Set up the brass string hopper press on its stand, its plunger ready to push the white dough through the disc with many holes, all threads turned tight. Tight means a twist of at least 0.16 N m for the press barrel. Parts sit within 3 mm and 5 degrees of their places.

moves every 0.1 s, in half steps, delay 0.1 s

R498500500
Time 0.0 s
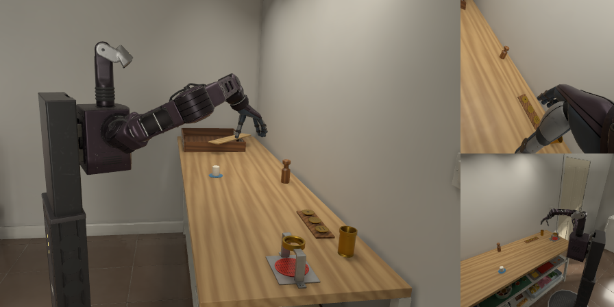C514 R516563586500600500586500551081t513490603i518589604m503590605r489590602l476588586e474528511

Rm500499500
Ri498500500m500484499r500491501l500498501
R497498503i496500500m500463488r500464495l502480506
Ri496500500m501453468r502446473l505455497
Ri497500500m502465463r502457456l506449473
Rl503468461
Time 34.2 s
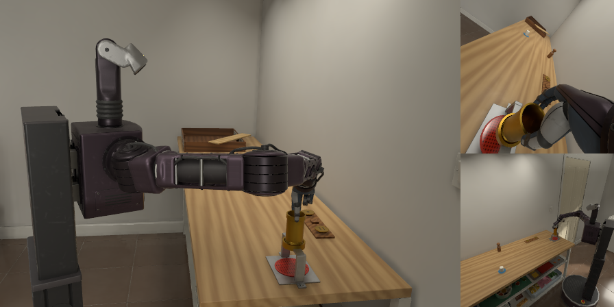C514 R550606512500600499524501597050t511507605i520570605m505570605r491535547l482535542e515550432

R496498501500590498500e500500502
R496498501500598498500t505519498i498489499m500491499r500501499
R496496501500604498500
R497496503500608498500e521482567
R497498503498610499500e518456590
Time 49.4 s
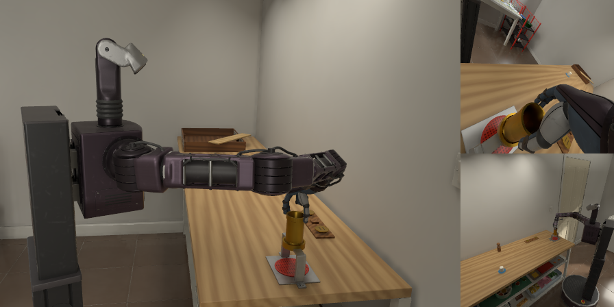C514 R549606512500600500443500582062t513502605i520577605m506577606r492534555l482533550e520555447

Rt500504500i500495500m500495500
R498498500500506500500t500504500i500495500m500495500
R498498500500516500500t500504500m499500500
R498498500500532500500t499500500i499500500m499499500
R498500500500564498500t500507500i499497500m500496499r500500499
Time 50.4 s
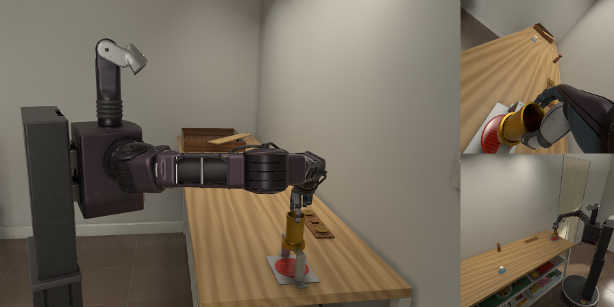C514 R549607512500600499514501599050t512509604i521572605m505572605r492533553l482533548e516548433

R496498501500582498500i498488499r500500498l500500498e496498491
R496498501500592498500r500500498l500500498e503522497
R498498500500604498500
R498498500501612498500t503518498r500500498l500501498
R498496500500614498500e520478573
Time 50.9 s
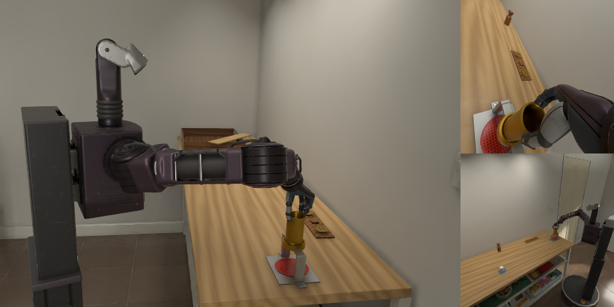C514 R549607512499600499579501562050t512508605i520571605m505571605r492533550l482533545e515547434

R496498501500616498500e515450597
R496498501500616498500t501518498m500490499r500501499l500501499e504424618
R496498501500616498500e491418630
R498496500500614498500e479428635
R498496500500586498500e478450602
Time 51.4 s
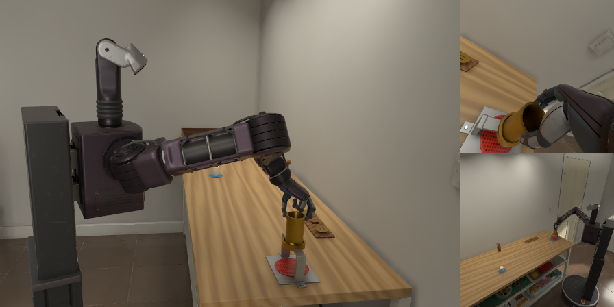C514 R549607512500600500595500470050t513508605i520571605m505571605r492534548l482535543e518534457

R498496500500542498500m500491498r499501499
hold
hold
hold
R496496501498498500500t501513499i499493500m500495499r500501500
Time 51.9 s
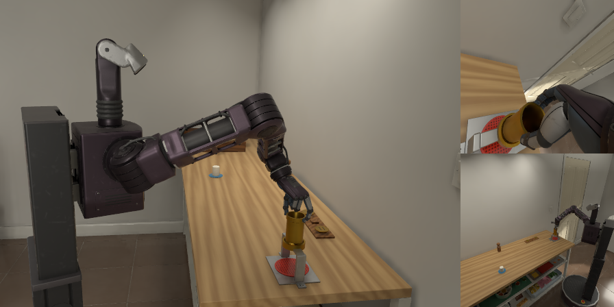C514 R549607512500600500577500437050t513507605i520570605m505570605r491535547l482535543e515528470

R496496501500492500500t500503500i500498500m500499500r500501500e495488503
R496498501500472500500t500498500i500501500m500501500r500499500
R496498501500450498500t500496500i500503500m500503500r500499500
R496498501500424500500t500495500i500506500m500506500r500499501l500500501e504502433
R497498503500402502500m500506500r500500503l500500502e513534394
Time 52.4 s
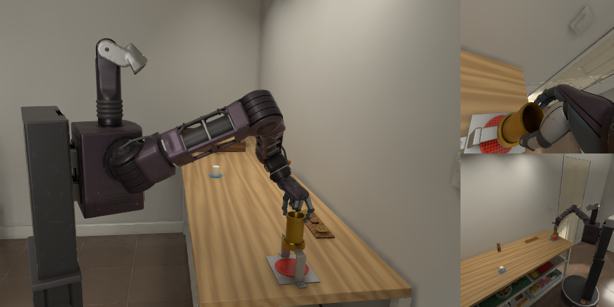C514 R549607512500600500587500451055t513505605i520573605m505572605r491535547l482535543e514526468

R496500501500392502500t499498500i500503500m500503500r500499503l500499502e517570366
R498500499502392500500r500499505l501498504e510592364
R500500498502392500500i500499500
R500498500500392500500r500500503l500500503
R498498500500398500500r500501503l500500502
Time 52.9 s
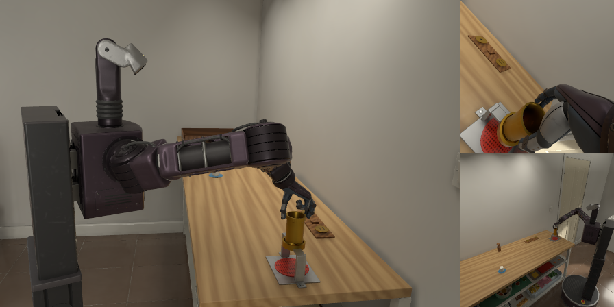C514 R549607512499600499593501536063t512501605i520577605m505577605r492533553l482533547e516540440

R496498501502406500500r500500502
R498500500502412500500l500500501e496528476
R500500502502414500500l500500501
R500500502500414500500
R499498502500406500500
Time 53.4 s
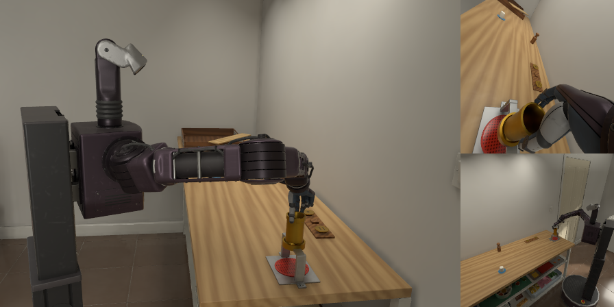C514 R549606512500600499538501592063t512501605i520576605m505577605r492533555l482533550e514546432

R497498503500396500500
R496498501500392502500
R496500501500392502500e523524577
R497500503502426500500
R497498503
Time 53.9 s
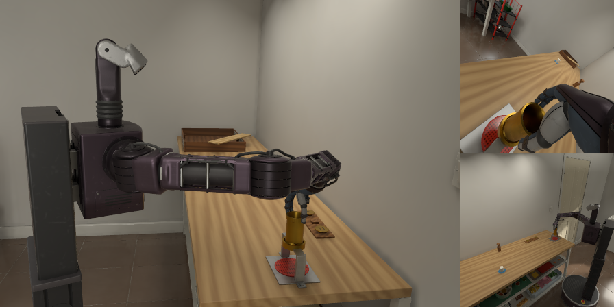C514 R549606512499600499455500589063t512501605i520576605m505577605r492533555l482533550e520555443

hold
hold
hold
hold
Rt500504500i500495500m500495500
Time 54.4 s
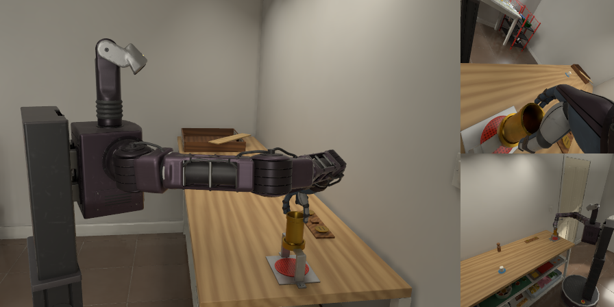C514 R549606512500600500443500582063t512501605i520576605m505577605r492533555l482533550e520556447

hold
R496498501500502500500t500504500i500495500m500495500
R496498501500504500500t500504500i500495500m500495500
R498500500500516500500t500504500i499500500m500495500
R498500500500532500500t501500500i500499500m500499500
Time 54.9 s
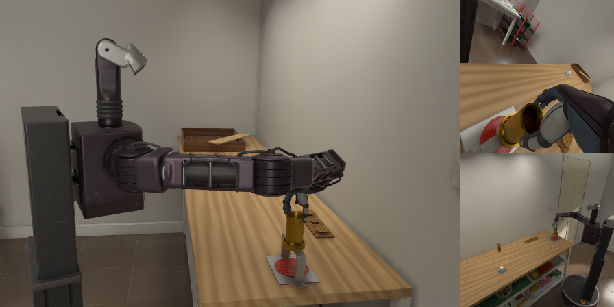C514 R549606512500600500445500583053t512505605i520571605m505571606r492533555l482533550e520556446

R498500499500564498500t501507500i500496500m500497499r500500499
R498498499498592499500t501514500i500492500m500494499r500500498l501500498e478472433
R498496499500602500500t502519498i499490499m500491498r500500497
R496498501502598500500t502517498e478448460
R496498501501592498500t502517498i499488499m500489498r500500498l501500498
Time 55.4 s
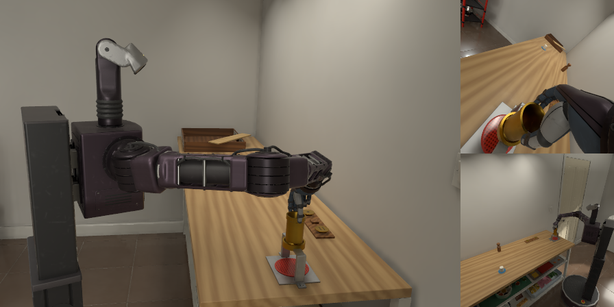C514 R550607512500600499497501600051t512508605i521571605m505571605r492533554l482533549e517551435

R496498501500586498500i499489499r500500498e489466488
R496498501500584500500r500500498l500500498e498504492
R496498501500594500500t503517498r500500498l500500498e506528501
R496498501500606498500
R496496501499612496500t504517498r500500498l500500498e518498547
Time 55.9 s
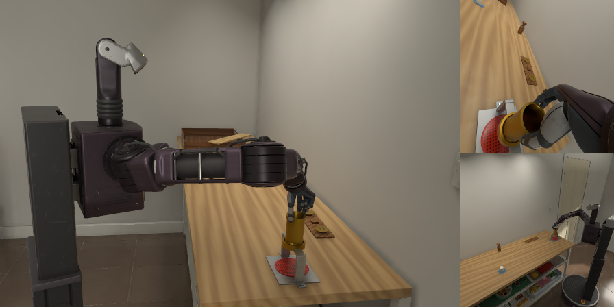C514 R549607512499600499574501568050t511508605i521571605m505571605r492533550l482533545e516548434

R496496501500614498500e519472578
R497496503500616498500e514444600
R497496503500614498500e505426620
R496496501498614499500i498489499r500501499l500501499e491420632
R496496501498612499500e479428635
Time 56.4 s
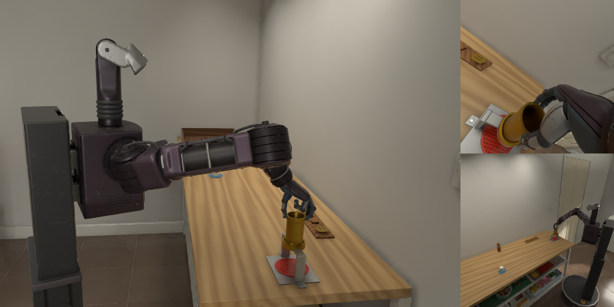C514 R549607512499600501599501487050t512508605i521571605m505571605r492533549l482533544e518539451

R496494501497582497500e479452600
R498494500498540499500
R498496500t502517498r500501499l500501500
hold
hold
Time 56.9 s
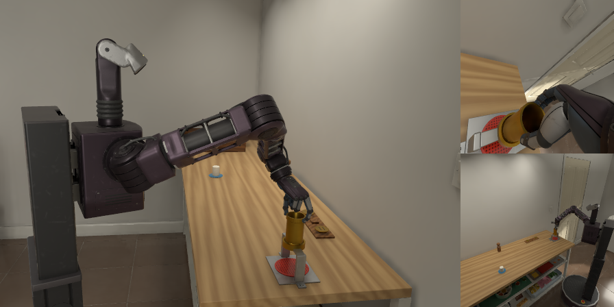C514 R549607512499600500578501437050t513507605i520570605m505570605r492534548l482534543e515529470

hold
Rt501518498m500491498r499501500
R496492501
hold
R496492501
hold
R496492501500500498500
hold
Rt500512499i500493500m500494499
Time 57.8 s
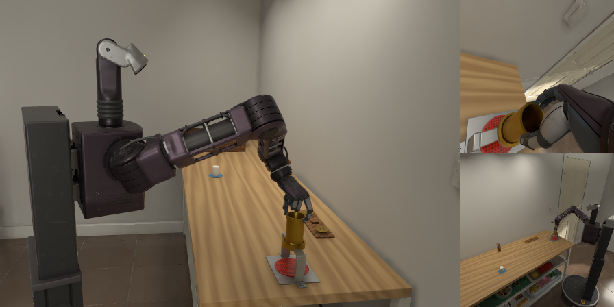C514 R549607512500600500578500437050t513507605i520570605m505570605r491536547l482535543e515529470

R496494501500496498500t500503500i500498500m500499500e495490503
R496494501500488500500t500498500i500502500m500502500e494486499
R496496501500468500500t500497500i500504500m500504500
R496498501500446500500t500495500i500506500m500506500r500500501l500500501
R498500499500420500500t500496500m500505500r500500503
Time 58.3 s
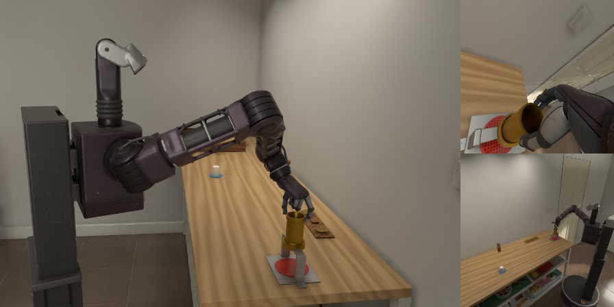C514 R549606512500600500586500449056t513505605i520574605m505573605r491536547l482535543e514527469

R498500500500400502500t500498500m500503500r500499503l501498503e511532394
R496500501500390502500r500499505l500499503e515570369
R496500499500390500500i500499500e508594366
R498500499500390500500r500499504l501499503e495580386
R498500499500394500500
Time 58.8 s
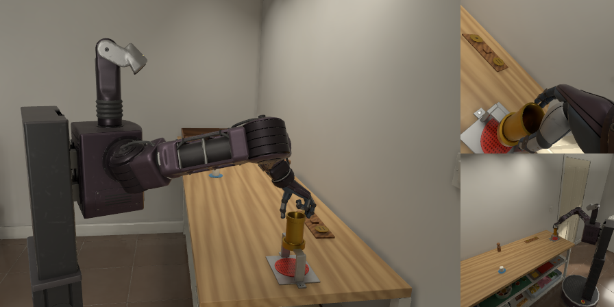C514 R549606512499600499595501532063t513502605i520577605m505577606r491534553l481534547e516537444

R498498500502400500500r500500502l501499502
R499498502502408501500
R500500502500412502500l500500501e497508486
R500500502500414500500
R499500502502414500500
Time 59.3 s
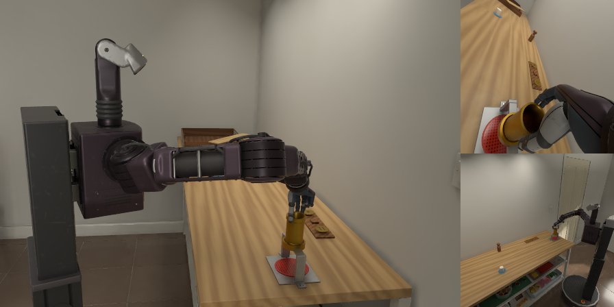C514 R549606512499600499542501591062t513502605i520576605m505577606r491534555l482532549e514544432

R498498500500404500500
R496498501500394500500
R497498503500390500500e524530566
R495500503502398501500
R497498503502434501500
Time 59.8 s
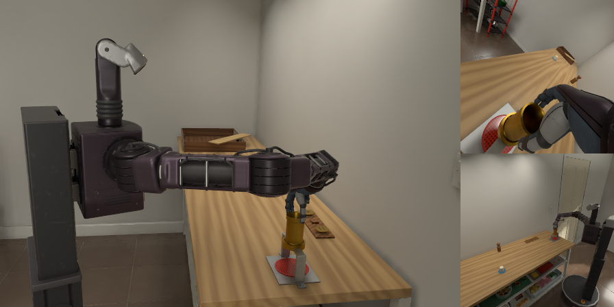C514 R549606512500600499460501592062t513502605i520576605m505577606r491534555l482532550e518553440

R496498501500472500500
hold
hold
hold
hold
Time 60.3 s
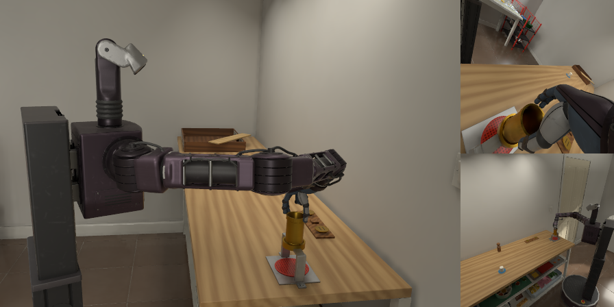C514 R549606512500600500442500581062t513502605i520576605m505577606r491534555l482532550e520555447

hold
R498502500
hold
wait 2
R496498501500502500500t500505500i500495500m500495500
hold
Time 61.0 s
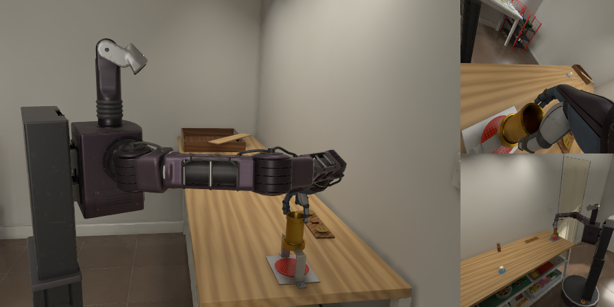C514 R549607512500600499442500582062t513502605i520576605m505577606r491534555l482532550e520555447

R498498500500502500500i500495500m500495500
R498500500500504500500t499504500i500495500m500495500
R498500500500516500500t499504500i499500500m500499500
R498498500500532498500i499499500m500499499
R498498500500564498500t501511500i499495500m500496499r500500498l500501499e485480448
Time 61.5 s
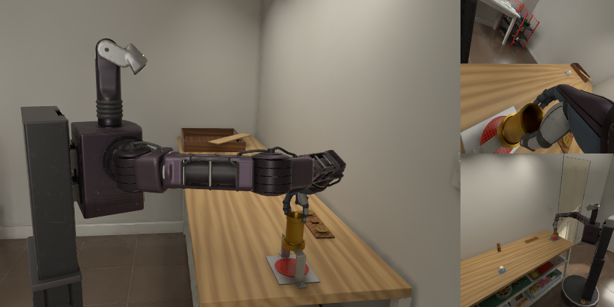C514 R549607512500600499446500584053t512506605i520571605m505572606r491534555l482532550e520555446

R498498500500592498500t503517499i500491500m500491499l501500498
R496498499500602498500t503518498i499490499m500491499r500500497l501500498
R496498499502598500500t503518498i499489499m500490499l501500498
R496498501502590500500i499488499m500490498r500500498l501500498
R496498501502584500500r500500498l500500498e489468488
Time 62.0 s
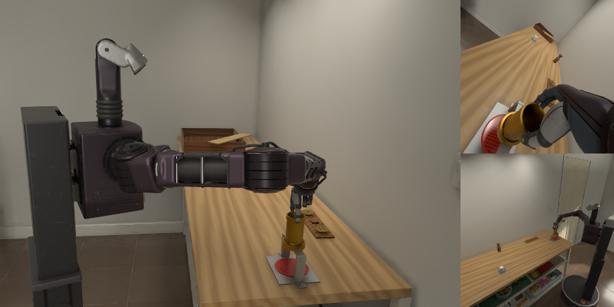C514 R550607512500600499514501599050t512509605i520572605m505571605r491534553l483533547e516549433

R494500501500582500500r500500498l500500498e497492495
R496500501500592498500e505516503
R496498501500604498500t504517498i499489499r500500498l500501498
R498498500500614498500e518498547
R499498502500616498500e521478577
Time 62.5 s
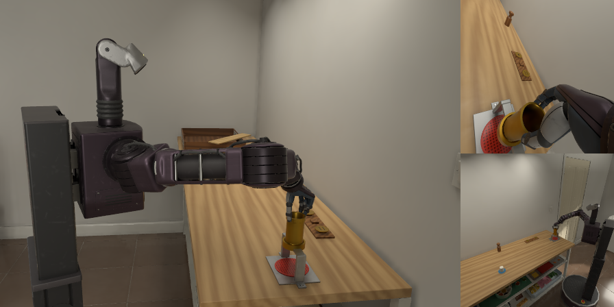C514 R549607512499600500578501562050t512509605i520571605m505571605r492534550l482533545e515547433

R497498503498616499500r500501498l500501499e518458599
R497498503498616499500e508438617
R496498501498616499500e493424631
R498496500497614497500e481428634
R498494500497584497500e481454599
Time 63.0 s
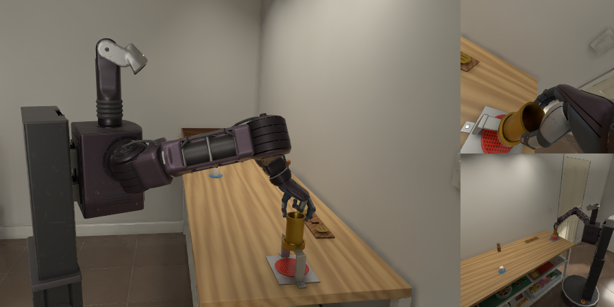C514 R549607512499600501595501470050t513508605i520571605m505571605r492535548l482535543e518535457

R499496502498544499500
R498496500
hold
hold
hold
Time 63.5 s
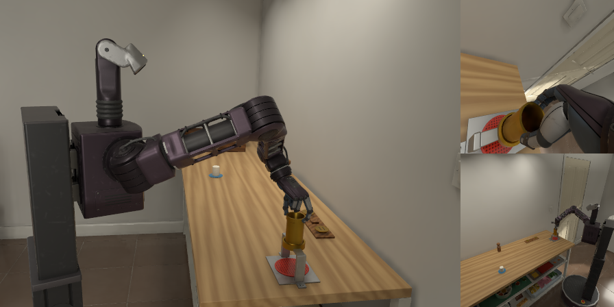C514 R549607512500600500577501437050t514508605i520571605m505570605r492535548l482535543e516530469

hold
R498494500
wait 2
R496496501500498498500t502517498i499491499m500493499r500501500e497492505
R498498500500492498500t501508500i499496500m500497500e495488503
R498498500500472498500t500499500i500501500m500501500r500499500e495486489
R498498500500450500500t500497500i500503500m500503500r500499500
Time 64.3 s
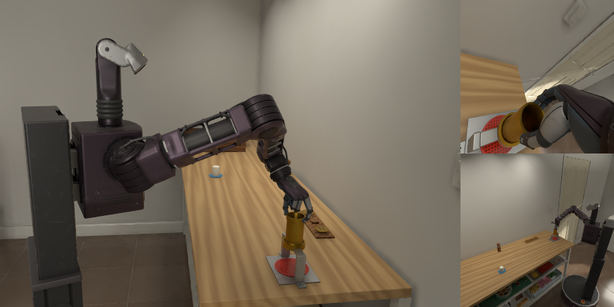C514 R549607512500600500579500438051t514507605i520571605m505570605r492535548l482535543e515528470

R498498500498424500500t500496500i501504500m500505500
R496500501499404502500t499495500i500505500m500505500r500500502l500499502e509526401
R494500501500392502500t499497500i500503500r500499505l500499504e513564369
R496500499502390500500e509592362
R500500498502390500500e496580384
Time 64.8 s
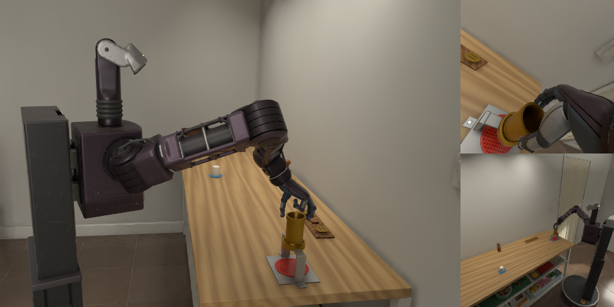C514 R549607512499600499600501500062t513502605i520577605m505576605r492534550l482534545e516532452

R500498498500392500500r500500502l500500501
R498498500500398500500r500500502l500500501
R497498503502404500500l500500501
R499500502502408501500r500500502l501499503
R500500500502414500500
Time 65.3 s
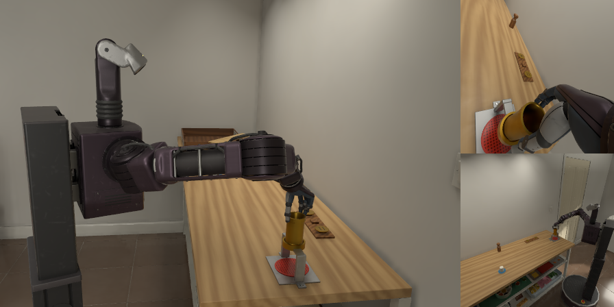C514 R549607512500600499557501582063t513502605i520577605m505577605r492533554l482533548e514545432

R500498500500416500500l500500501
R498500500500408500500
R497498503500396500500e520538540
R497500503500390500500
R497498503500394500500l501500501
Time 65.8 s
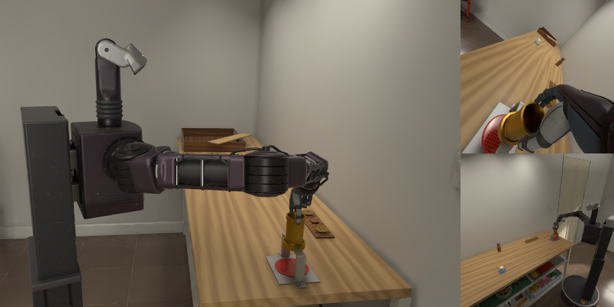C514 R549607511500600499491501600063t513502605i520577605m505577605r492533555l482533549e517552436

R495498503502426501500
hold
hold
hold
hold
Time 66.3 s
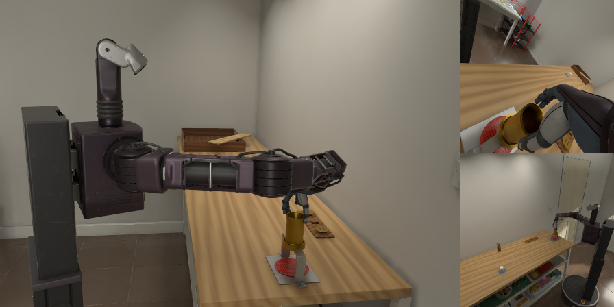C514 R549607512500600500443499582063t513502605i520577605m505577605r492533556l483533550e520556446

hold
R498502500
R498502500
hold
hold
